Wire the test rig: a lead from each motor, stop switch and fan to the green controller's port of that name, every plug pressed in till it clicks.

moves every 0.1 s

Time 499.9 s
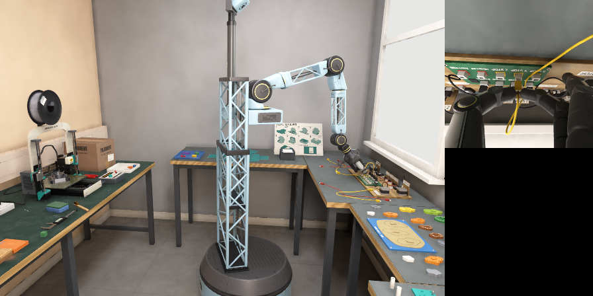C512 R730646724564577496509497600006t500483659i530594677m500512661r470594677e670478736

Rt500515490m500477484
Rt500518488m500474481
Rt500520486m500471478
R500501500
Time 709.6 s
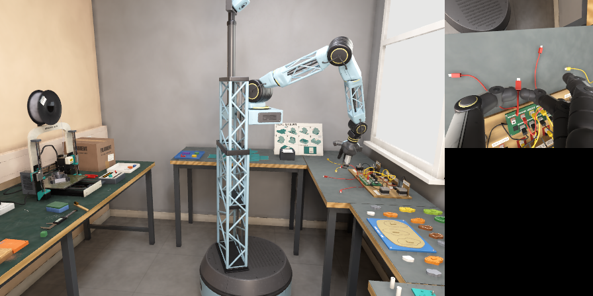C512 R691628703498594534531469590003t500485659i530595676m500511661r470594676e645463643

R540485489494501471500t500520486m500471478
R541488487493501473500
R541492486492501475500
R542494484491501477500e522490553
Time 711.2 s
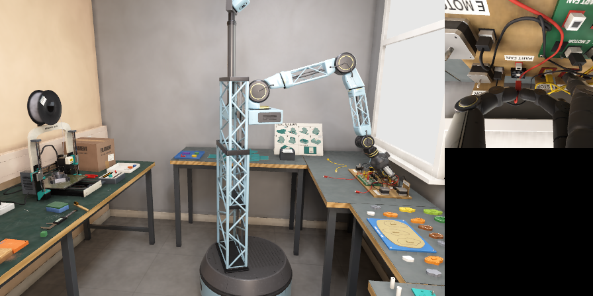C512 R750642677563577493513498599003t500485659i530595676m500511661r470594676e673478696

hold
R500501500
hold
hold
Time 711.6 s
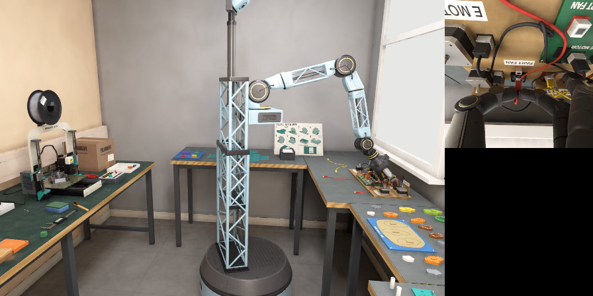C512 R749644677563577492513499599003t500485659i530595676m500511661r470594676e673480698

hold
hold
R499505500499501500500
R498508500498501499500
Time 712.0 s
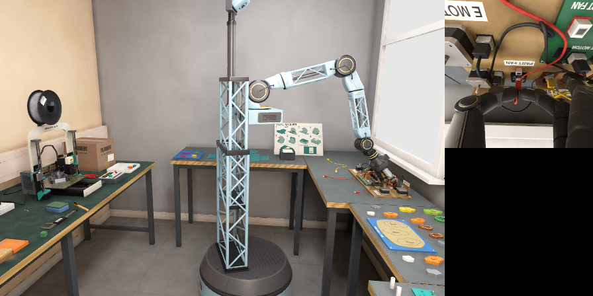C512 R749645677563577492514499599003t500485659i530595676m500511661r470594676e674481698

R499506501498501499500
hold
hold
R500502499
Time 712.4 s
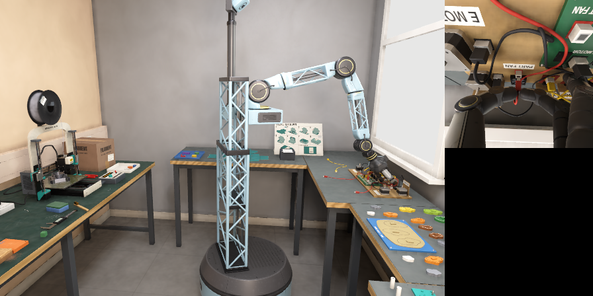C512 R749646677564576490515500599003t500485659i530595676m500511661r470595676e674482700

R499503499500499501500
R499503499
R499503498
R499504500
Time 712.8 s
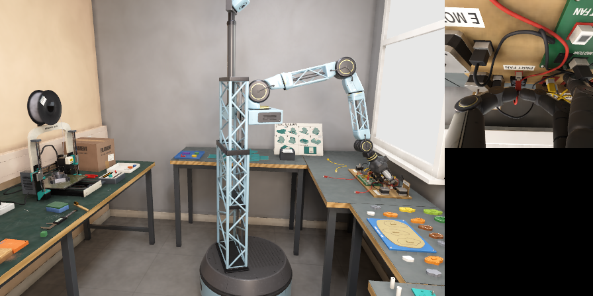C512 R749647677563577492514499599003t500485659i530596676m500511661r470596676e674483699

R499505500
hold
hold
hold
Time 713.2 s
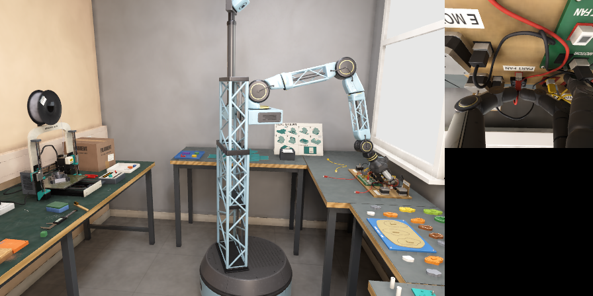C512 R749647677563577492514499599003t500485659i530596675m500511661r470596676e674483698

R499503500
hold
R499505501
R499507501
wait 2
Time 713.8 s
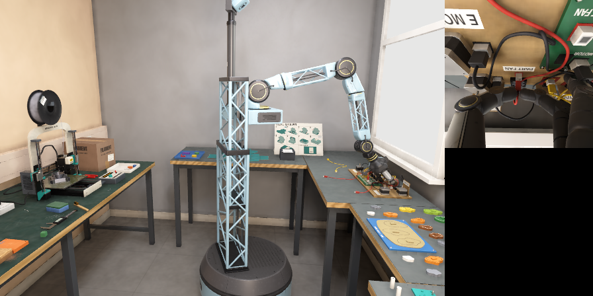C512 R749648677563577492514498599003t500485659i530596675m500511661r470596676e674483697

hold
hold
R498509501
R498511501
R498511501
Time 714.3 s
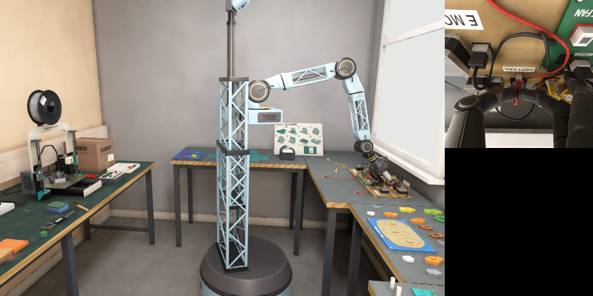C512 R749648677563577493514498599003t500485659i530597675m500511661r470596676e674484697

hold
hold
R498510502498499500500
R498509502499499499500
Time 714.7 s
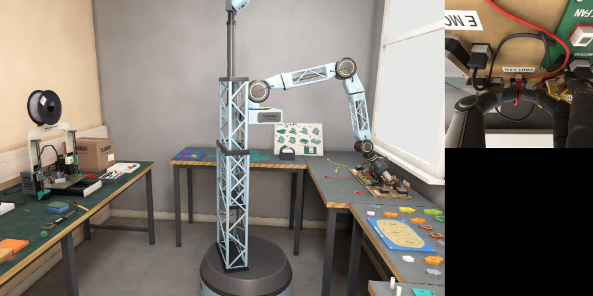C512 R749648677563577493514497599003t500485659i530597675m500511661r470596676e674484696

R498511502500499499500
R498512503500499499500
R498511503500499500500
hold
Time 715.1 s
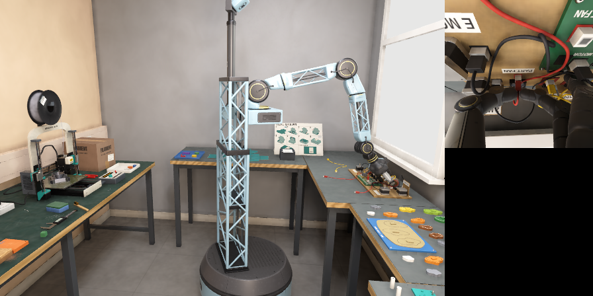C512 R749649677564577496514493599003t500485659i530597675m500512661r470596676e674484692

R498510503
hold
R498509502m500470478r500499500
R499504501t500515490i500504498m500477484r500507497
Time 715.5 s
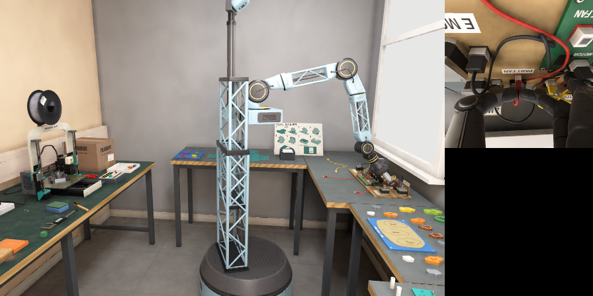C512 R749649677564577496514493599003t500485659i530597675m500512661r470596676e674485691

R500499500t500506496i500513494m500491494r500519489
R500498500t500499498i500523486m500502498r500522486
R499496500t500498499i500516490m500504499r500520486
R493486499t500498499i500515489m500504499r500513490
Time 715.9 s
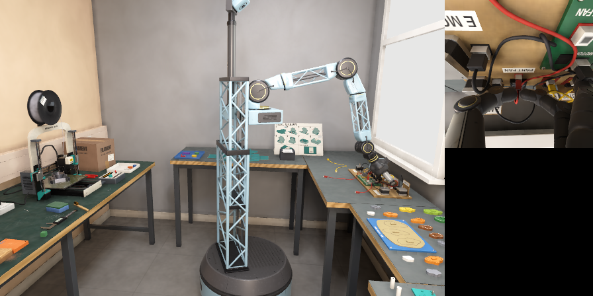C512 R749648677564577495514495599005t500484658i530612667m500513660r470618663e674484693

R487475494499500500500i500518484r500507494e492474498
R480465483498502503500i500518484m500501500e487462494
R476461473496504508500t500498500i500512488m500501500r500503497
R475461480495507515500i500506494m500502500
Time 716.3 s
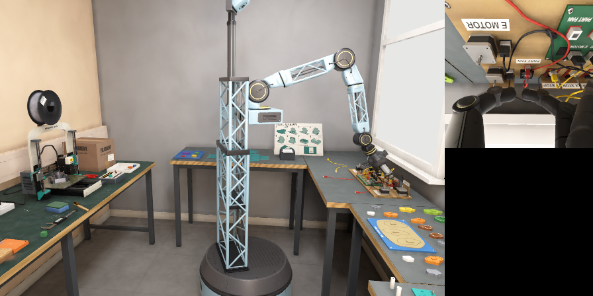C512 R741635670560580491517499599009t500483658i530629653m500515660r470622660e669469693

R475463493494509520500i500497503
R474468500494511524500i500495505
R468479499498512526500i500495505
R464489496502512527500
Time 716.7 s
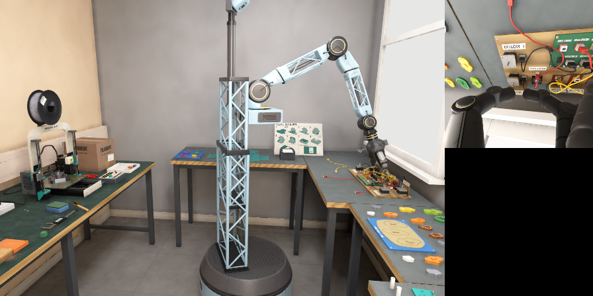C512 R729623668530593479529513595012t500481658i530626655m500517660r470622659e663454707

R462499493507512527500e498498482
R463506493512511527500e501509461
R465514493518511527500e505522449
R468519491522511526500e509536446
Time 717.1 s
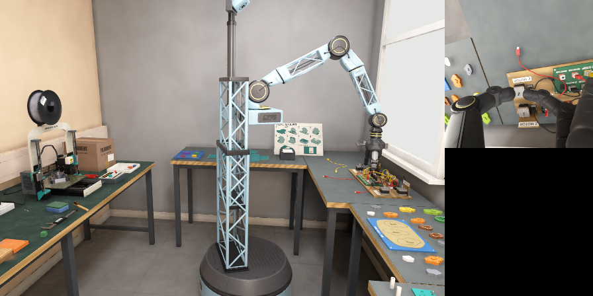C512 R712624665490599492539512591013t500481658i530625657m500517660r470622659e663457694

R476524493524510522500e510547443
R484526494524509519500e508555442
R489527494523507516500
R492527495520506513500
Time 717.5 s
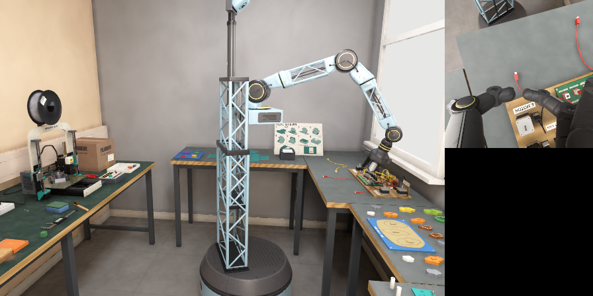C512 R703634663463589526549495587013t500481658i530625657m500517660r470622659e667478671

R494526496518506512500
R496525497517506511500
R498528498514504508500
R498530498510503506500
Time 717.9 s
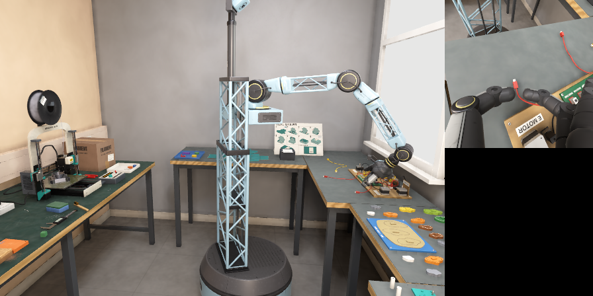C512 R701645662453574548557483581013t500481658i530625657m500517660r470622659e667504658

R499522500506502503500
R499509500502501501500
hold
hold
